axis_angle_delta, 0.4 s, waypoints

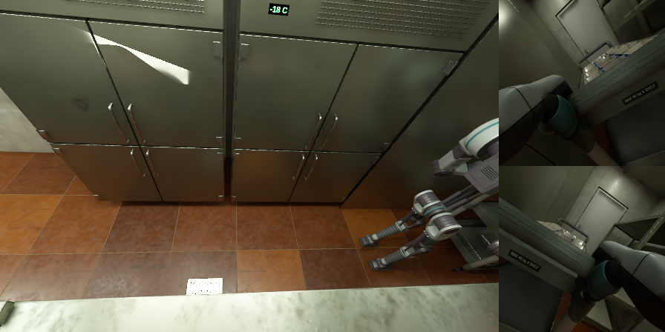R 759 -170 31, 46 -1 -89, 89 -4 46, 0, tips 16 59 147, 30 60 154, 6 79 150. L 778 160 34, 40 6 -91, -92 -1 -40, 0, tips 19 -47 150, 27 -59 152, 6 -57 151. Base. Camera -1491 -502 1108, 15 64 -75, 99 -12 9

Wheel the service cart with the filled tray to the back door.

right position: -0.6 0.1 0.5; rotation: -0.18 -0.70 0.69 1.5; thumb: 1.1 2.9 -1.4; index: -0.3 -2.8 -1.4; middle: 0.0 0.0 0.0
left position: -0.1 0.2 0.7; rotation: -0.18 0.98 0.01 1.5; thumb: 0.1 0.6 0.2; index: 0.5 -0.7 0.3; middle: -0.1 -0.6 0.3
base: 7.8 -0.4 0.0
